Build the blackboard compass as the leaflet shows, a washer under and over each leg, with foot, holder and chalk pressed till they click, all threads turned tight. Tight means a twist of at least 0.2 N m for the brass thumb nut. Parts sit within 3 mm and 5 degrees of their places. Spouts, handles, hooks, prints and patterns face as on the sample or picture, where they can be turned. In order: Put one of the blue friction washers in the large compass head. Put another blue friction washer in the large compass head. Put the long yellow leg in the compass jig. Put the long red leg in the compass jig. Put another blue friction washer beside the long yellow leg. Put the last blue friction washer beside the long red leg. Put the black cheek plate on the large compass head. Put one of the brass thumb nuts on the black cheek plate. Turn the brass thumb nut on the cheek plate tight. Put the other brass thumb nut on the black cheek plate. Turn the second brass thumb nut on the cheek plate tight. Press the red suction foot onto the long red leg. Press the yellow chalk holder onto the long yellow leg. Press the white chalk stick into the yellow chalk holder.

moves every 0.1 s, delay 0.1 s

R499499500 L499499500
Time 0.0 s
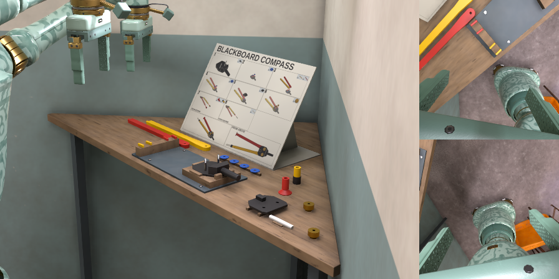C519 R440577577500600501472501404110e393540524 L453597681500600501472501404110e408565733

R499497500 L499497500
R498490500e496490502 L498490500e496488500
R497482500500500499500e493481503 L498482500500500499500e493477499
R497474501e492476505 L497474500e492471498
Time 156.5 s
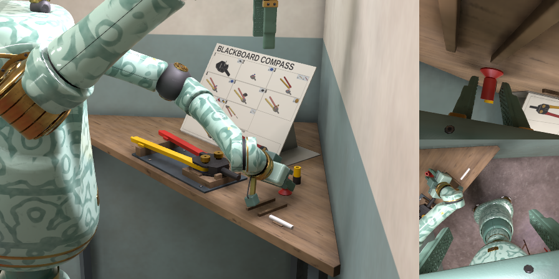C519 R525552544500600501507501400110e491514482 L548656611553561559425500567031e479595633

hold
hold
hold
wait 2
L499492500
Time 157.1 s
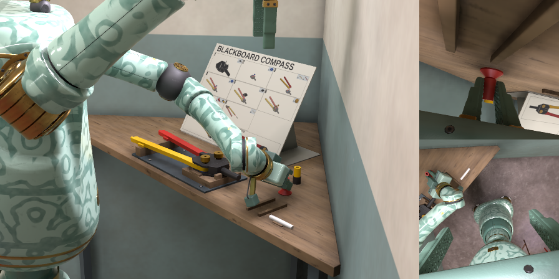C519 R525552544500600501507501400110e491514482 L548656611553561559425501567016e479595633

L499483500
L500470500e504484507
L499462500500500501500
L494461505500501503500
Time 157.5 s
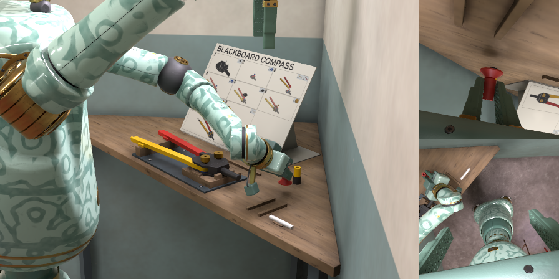C519 R525552544500600501507501400110e491514482 L548647611553561559426500567016e479592636

L488466512499504505500
L475479525498511513500
L463493536497518521500
L456500542497522524500
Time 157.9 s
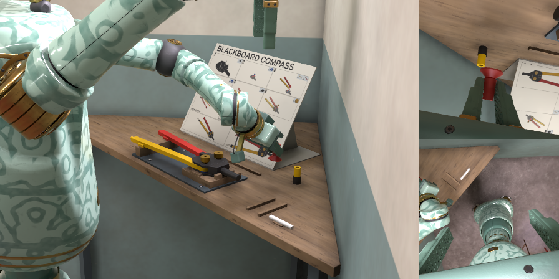C519 R525552544500600501507501400110e491514482 L540635619551570551435492576016e476584648

L453503544496523525500
L452503545496522525500
L451503545496522525500
L450503545496522525500
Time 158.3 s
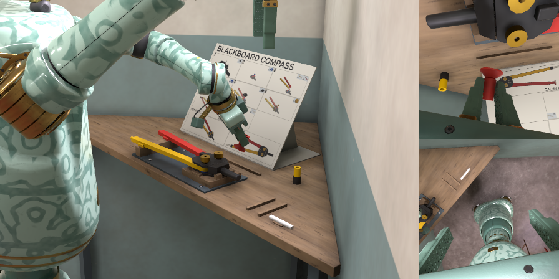C519 R525552544500600501507501400110e491514482 L521636638536587533470478593016e455577671

L450502546497522524500
L451501547501521523500
L451500548507520521500
L451500550512518520500
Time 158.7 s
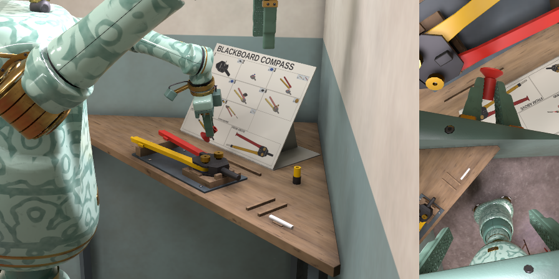C519 R525552544500600501507501400110e491514482 L500637658514596525509474596016e434572683

L452499552515518518500
L452499552516518517500
L452498553517518517500
L453498552517518517500
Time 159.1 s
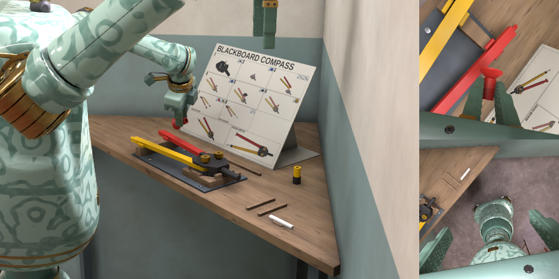C519 R525552544500600501507501400110e491514482 L480637680500590544542460582016e418570686

L453498551517518517500
L456501549516517516500
L462507543515515515500
L476521527510510509500
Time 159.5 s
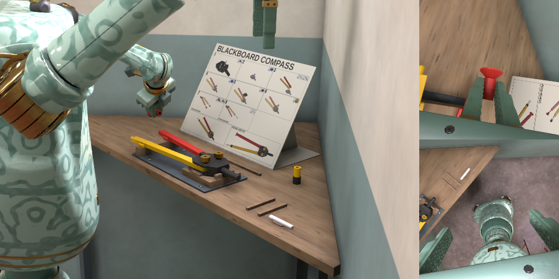C519 R525552544500600501507501400110e491514482 L461637702494576565570457557016e402567686

L490532512
L498530503
L499521500500500500500
L499510499
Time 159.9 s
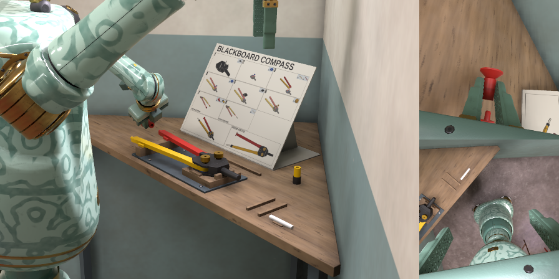C519 R525552544500600501507501400110e491514482 L457650707494571570576457550016e403569686

L499503499
hold
hold
L501500500
L503500501
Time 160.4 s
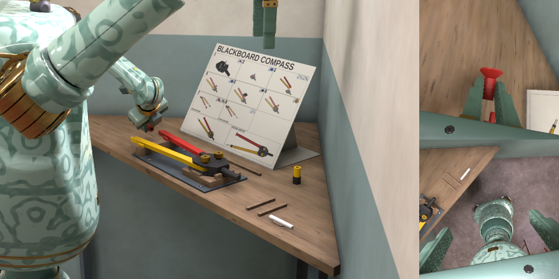C519 R525552544500600501507501400110e491514482 L457651707494571570576458550016e403569686

L505501501
L506501500
L505501500
L505501501
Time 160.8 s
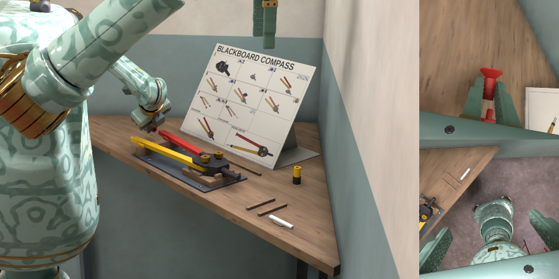C519 R525552544500600501507501400110e491514482 L459651707494571570576458550016e405570686

L505502500
L505502499
L505501499
L504500498
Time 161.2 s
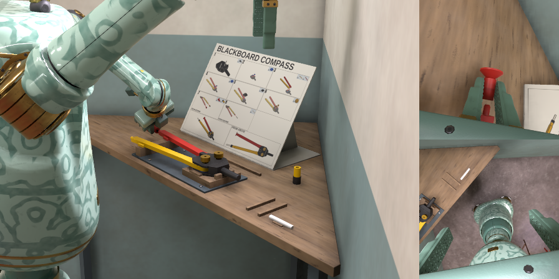C519 R525552544500600501507501400110e491514482 L462652707494571570576458550016e407571686

L504500496
L503500495
L503499495
hold
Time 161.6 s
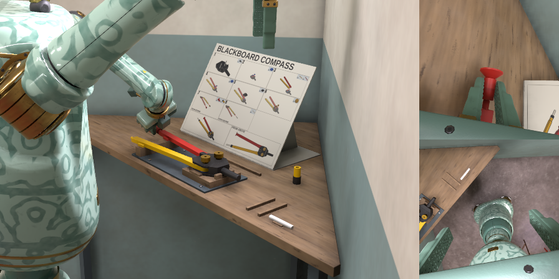C519 R525552544500600501507501400110e491514482 L463652706494571570576458550016e409572686

L502500498
L501500499
hold
hold
L501500498
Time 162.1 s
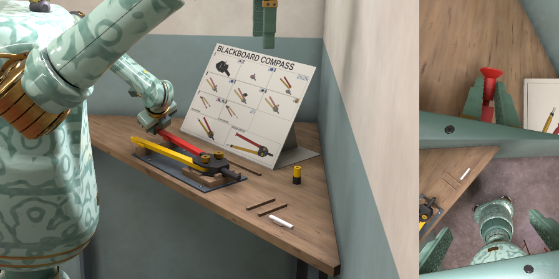C519 R525552544500600501507501400110e491514482 L464652705494571570576458550016e410572686

L502500497
L502500496
L503499495
L503499495
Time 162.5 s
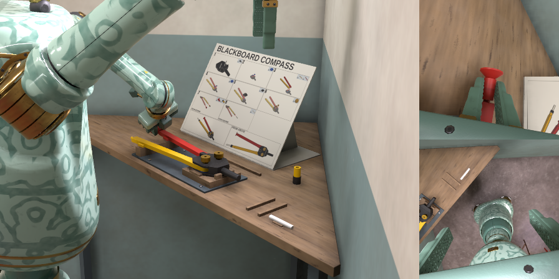C519 R525552544500600501507501400110e491514482 L464652704494571570576458550016e410572686

L504499494
L504499493
L505498492
L505498491
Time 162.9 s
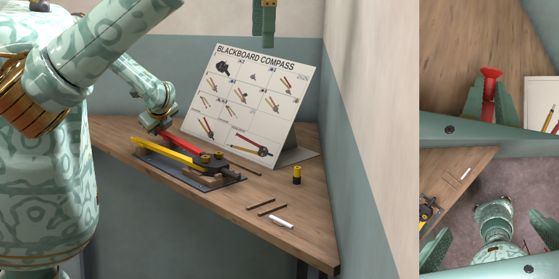C519 R525552545500600501507501400110e491514482 L464652703493571570575457550016e411573686

hold
hold
L506498490
L507498488
L509498486
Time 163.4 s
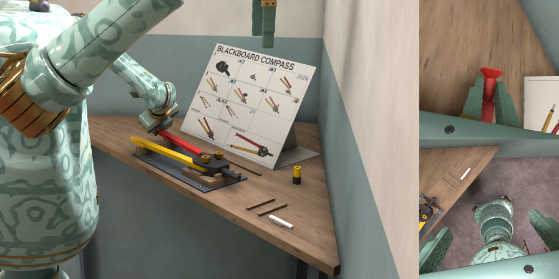C519 R525552545500600501507501400110e491514482 L465652703492570571575457550016e412573686

L509497485e507498500
L509497485
hold
hold
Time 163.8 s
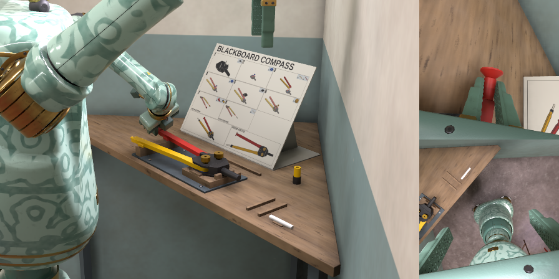C519 R525552545500600501507500400110e491514482 L465652703492569571575457550016e413573686

L507498488
L506499491
L504499494
L502499497
L501500499
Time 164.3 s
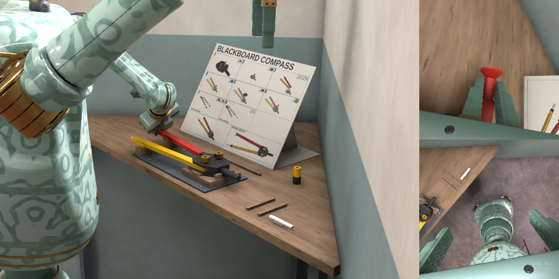C519 R525552545500600501507501400110e491514482 L465652703493570571576458550016e413572686

L500500501
L500500502
hold
hold
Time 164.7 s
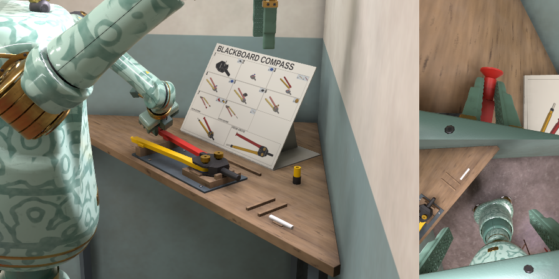C519 R525552544500600501507501400110e491514482 L465652703494571570576458550016e412572686

L501500500500500500511
L501500499
L501500499
hold
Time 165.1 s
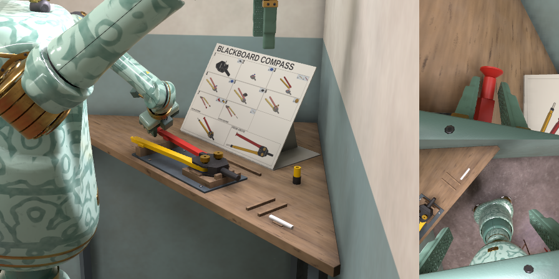C519 R525552544500600501507501400110e491514482 L465652703494571570576458550027e412572686

hold
hold
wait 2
L499493496500500500508
L498485491
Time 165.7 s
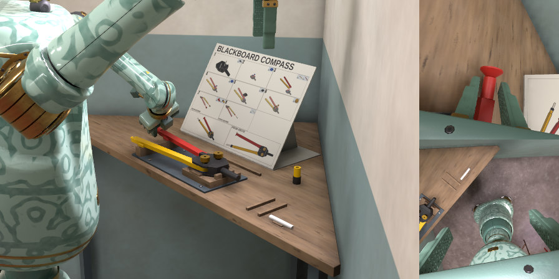C519 R525552544500600501507501400110e491514482 L465652703494571570576458550027e412572686

L498474489
L500467488499499499500
L510470484495497497500
L522479478491496494500
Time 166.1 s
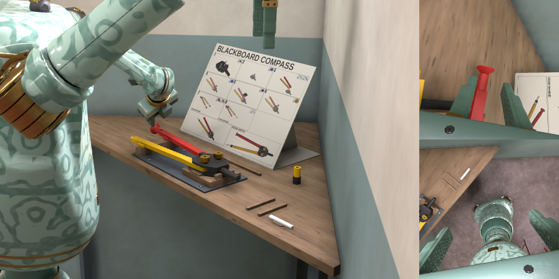C519 R525552544500600501507501400110e491514482 L465640698494572569575458551035e408569686

L537490469485493490500
L548499461481491486500
L553503457479490485500
L553503456478490485500
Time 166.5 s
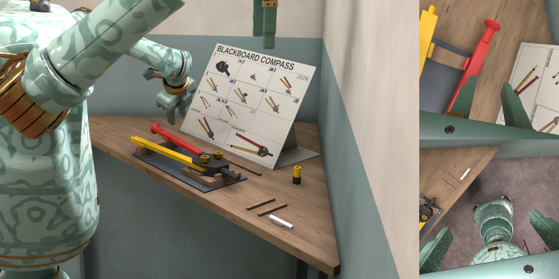C519 R525552544500600501507501400110e491514482 L482637684501587549562461568035e416569686

L553502455478491484500
L554501455479491484500e530502494
L554501456481490482500e528503493
L555500458484488479500
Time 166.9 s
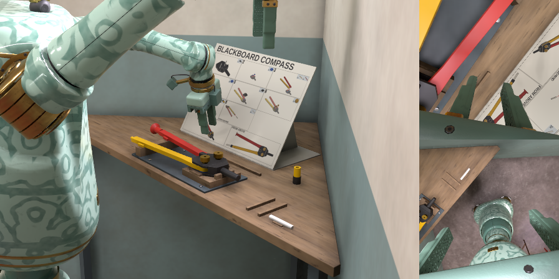C519 R525552544500600501507501400110e491514482 L505638664516596521543474587035e429571684

L556499459487487475500
L556498460489486473500
L556498460490485473500
L556498460490485473500
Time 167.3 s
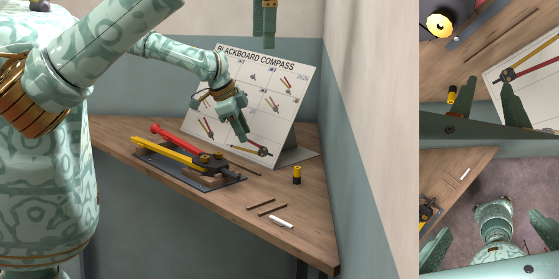C519 R525552544500600501507501400110e491514482 L529637646546588509516482597035e440576680

L555497461490485473500
L551499463490486473500
L538511471493490479500
L524522482496494487500
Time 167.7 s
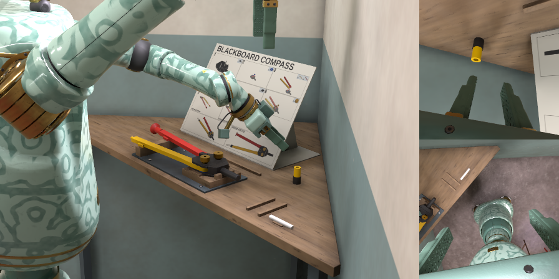C519 R525552544500600501507501400110e491514482 L551637630573567510490497599035e453586670

L511523492498497493500
L503519497500499497500
L500511500
L499504500
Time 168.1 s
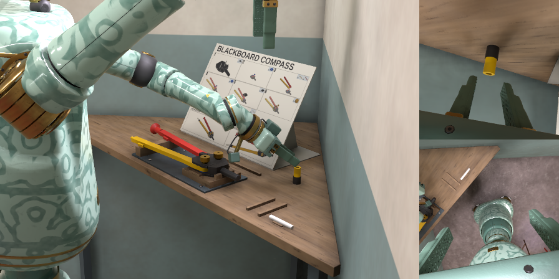C519 R525552544500600501507501400110e491514482 L556646626578562512485500599035e457595664

hold
hold
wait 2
L501506499
L502513498
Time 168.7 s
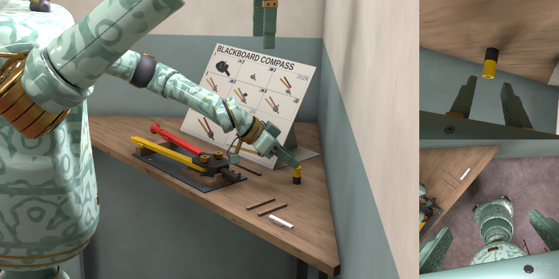C519 R525552544500600501507501400110e491514482 L556647626578561512485500599035e457596664

L504517498
L505519499
L505518501
L504514501
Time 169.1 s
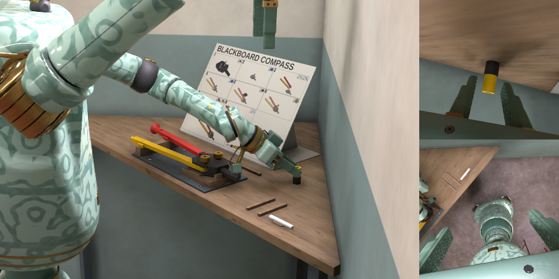C519 R525552544500600501507501400110e491514482 L558654626578562512485500599035e458599661

L502508500
hold
L499500500
hold
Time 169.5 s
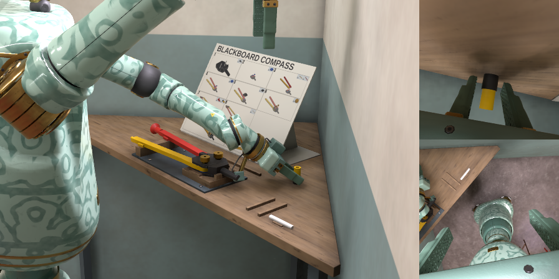C519 R525552544500600501507501400110e491514482 L559658626578561512485500599035e459601659

hold
hold
L500499500500500500474
hold
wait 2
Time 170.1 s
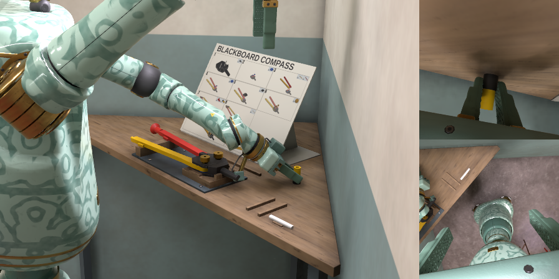C519 R525552544500600501507501400110e491514482 L559658626578561512485500599019e459601659

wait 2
L499491500
L499482500
L500470500
L499461500
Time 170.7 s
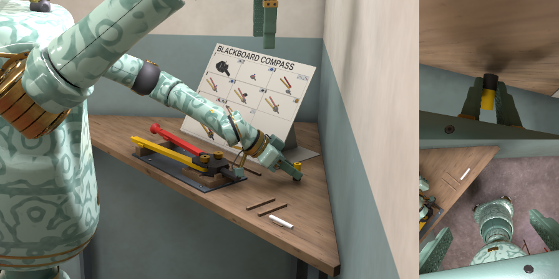C519 R525552544500600501507501400110e491514482 L559654626578561511485500599018e459599660

L494459502500501501500e498477515
L486463507500502503500
L469477516501506511500
L452491524501510520500
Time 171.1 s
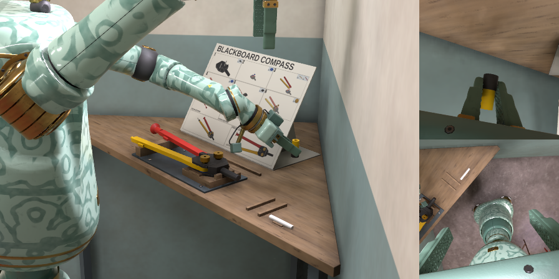C519 R525552544500600501507501400110e491514482 L556638628577563510487500599018e457590666

L441499528501513524500
L437502529501514525500
L436504530501513524500
L436503530501513524500
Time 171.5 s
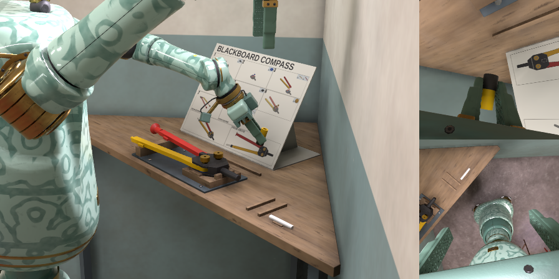C519 R525552544500600501507501400110e491514482 L530636641552586500508495600018e438576681

L435502531502513524500
L435502531502513524500
L435502532504513524500
L435502533506513523500
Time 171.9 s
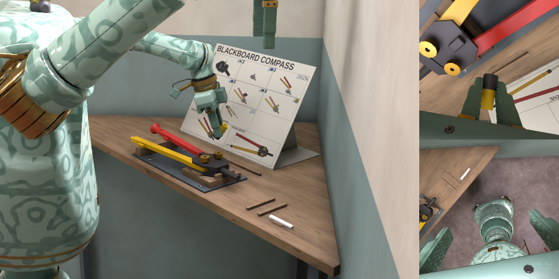C519 R525552544500600501507501400110e491514482 L506637653524597496526497596018e427571684

L435501534509513522500
L436500535512513522500
L436499536513513522500
L436499536513513521500
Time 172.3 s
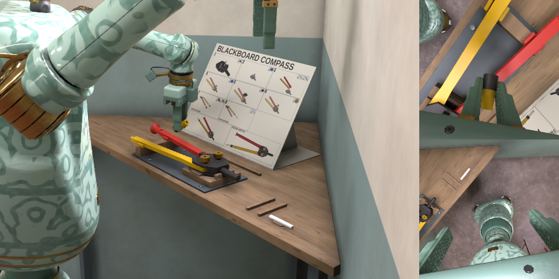C519 R525552544500600501507501400110e491514482 L478637668493599508546496589018e414568686

L436498536513513521500
L437498536513513521500
L440500535512513520500
L446505531511512519500
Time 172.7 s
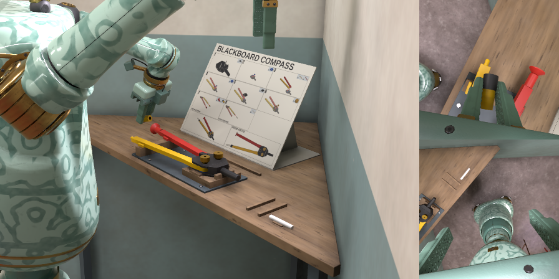C519 R525552544500600501507501400110e491514482 L449637685466588533566497575018e399565685

L464519521508507512500
L483532510504503505500
L495531504
L499522501
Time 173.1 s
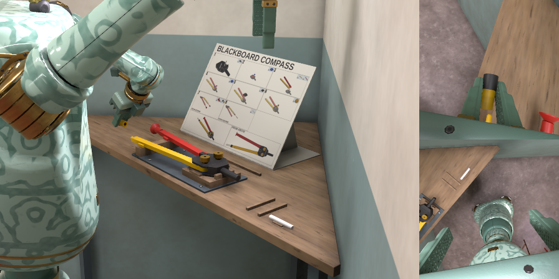C519 R525552544500600501507501400110e491514482 L436645692458579544572500569018e398566685

L499510500
hold
hold
L500500500
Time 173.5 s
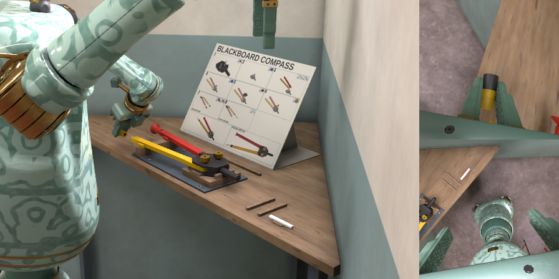C519 R525552544500600501507501400110e491514482 L436651693458579544573500569018e400567685

hold
L501501500
L503502500
L504502501
L505502501
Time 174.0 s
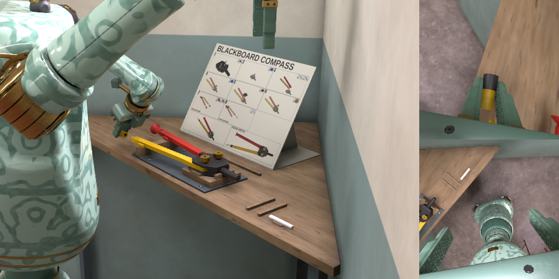C519 R525552544500600501507501400110e491514482 L437651693458579544573500569018e402568686

L505503501
L504503501
L504502500
L505502499
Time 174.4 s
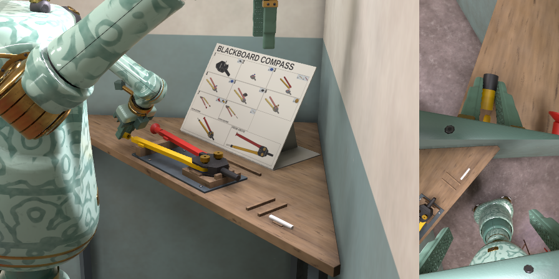C519 R525552544500600501507501400110e491514482 L439653693458579544573500569018e403569686

L505501497
L504500496
L503499496
L503499496
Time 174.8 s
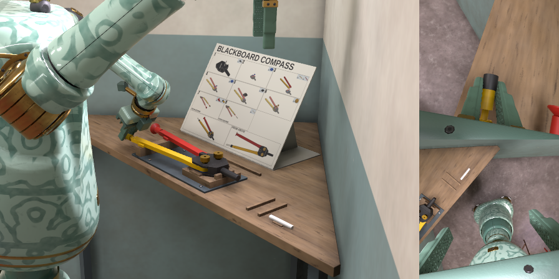C519 R525552544500600501507501400110e491514482 L441653692458579544573500569018e406570686

hold
hold
hold
L503500497
L504499495
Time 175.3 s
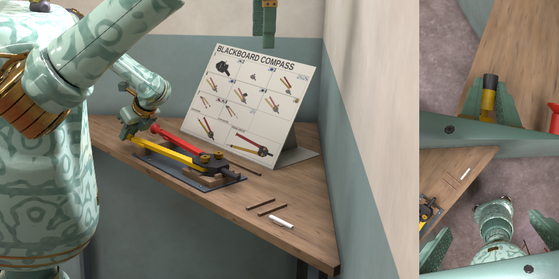C519 R525552545500600501507501400110e491514482 L441653692458579544573500569018e406570686

L505499494
L506499494
L507498493
L508498492
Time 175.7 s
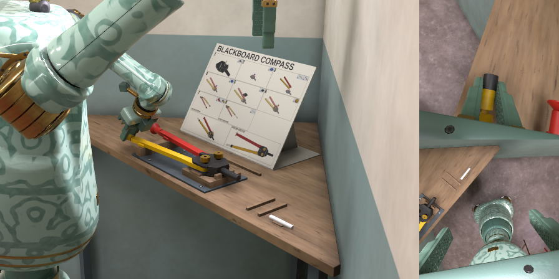C519 R525552545500600501507501400110e491514482 L442653691457578545573500569018e408571686

L509498491
L510498490
L508498492
hold
